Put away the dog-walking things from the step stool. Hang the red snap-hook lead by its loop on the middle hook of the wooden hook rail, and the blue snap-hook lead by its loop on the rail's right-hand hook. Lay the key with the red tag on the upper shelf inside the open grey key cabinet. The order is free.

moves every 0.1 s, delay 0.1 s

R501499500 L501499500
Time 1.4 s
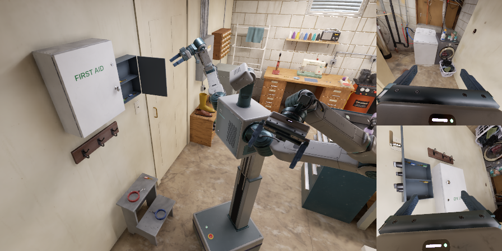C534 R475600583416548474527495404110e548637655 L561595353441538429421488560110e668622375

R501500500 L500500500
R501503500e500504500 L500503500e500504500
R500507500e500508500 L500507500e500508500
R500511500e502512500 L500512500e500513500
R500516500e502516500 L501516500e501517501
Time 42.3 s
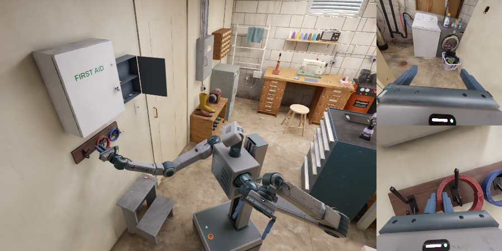C534 R347719512417471548544519588017e466778516 L561687353441538429421488560110e668714375

R497507503505500510515
R498504503503500507500
hold
hold
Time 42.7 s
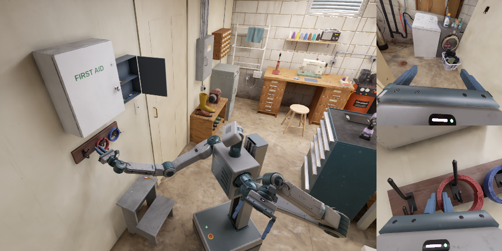C534 R345722512421459545541519589017e466781518 L561687353441538429421488560110e668714375

hold
hold
hold
hold
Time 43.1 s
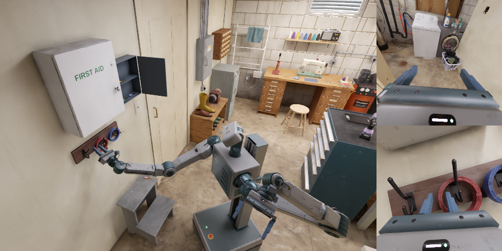C534 R345722512422457545541519589032e466781518 L561687353441538429421488560110e668714375

hold
hold
R511501497
R521504491
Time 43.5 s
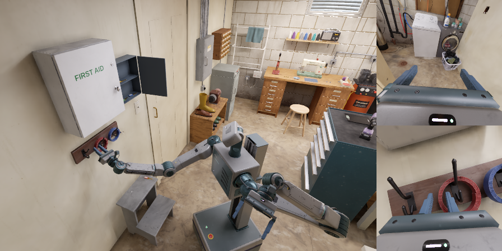C534 R345722512422457545541519589032e466781518 L561687353441538429421488560110e668714375

R536507484
R547508479
R556512478501499498500
R560518482501497495519
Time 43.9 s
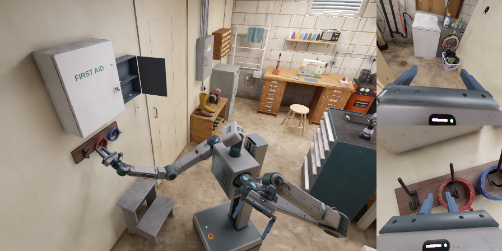C534 R354724508422457545541519589032e471789515 L561687353441538429421488560110e668714375

R552527495503493490500
R541535508504490485500
R528540519505487482500
R519542525506486481500
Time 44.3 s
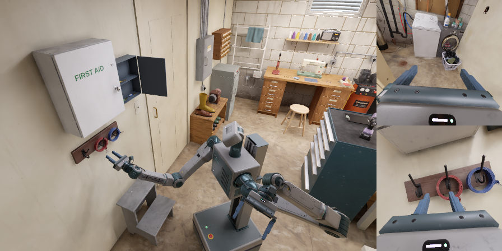C534 R370732504415464539537513592051e483806512 L561687352441538429421488560110e668714375

R512542527506485480500
R509542528507485480500
R508542528507484480500
R508543528507484480500
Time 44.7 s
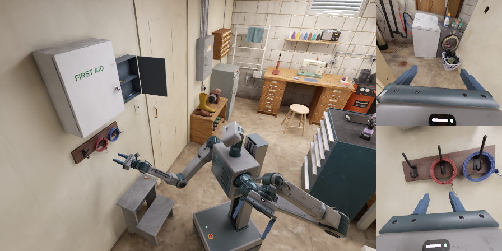C534 R375746512405481524524501597051e488818523 L561687353441538429421488560110e668714375

R508545530506484480500
R508546531506484480500
R509548533507483480500
R510549534507482481500
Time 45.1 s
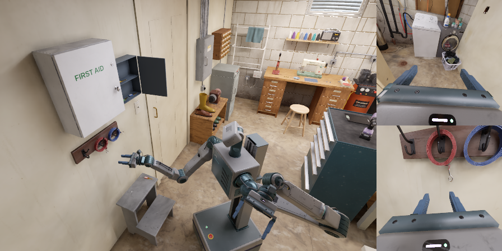C534 R377760522400501506506490599051e489825542 L561687353441538429421488560110e668714375

R511551536507482481500
R511552537507481482500
R512554539507481482500
R513555540508481483500
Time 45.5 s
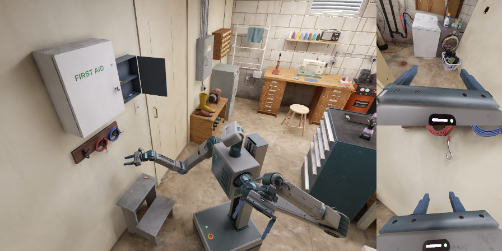C534 R380776532403522488484483597051e491826569 L561687353440538429421488560110e668714375

R514556541508480483500
R514557542507480484500
R514558543507479485500
R515559545507479485500
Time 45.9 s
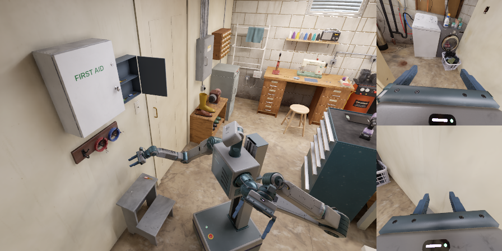C534 R383794545413540471461479590051e498821597 L561687353440538429421488560110e668714375

R516559545507479486500
R516559546507479486500
R516559546506479487500
R516558547506479487500
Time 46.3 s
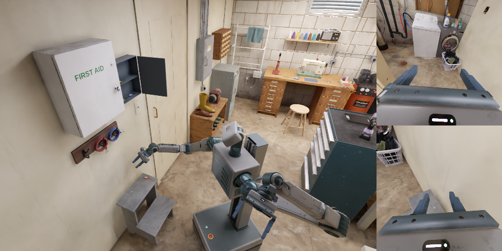C534 R388813559429556457439480576051e505812616 L561687353441538429421488560110e668714375

R517559547506479487500
R517558547506479488500
R518559547507478488500
R517559547507478488500
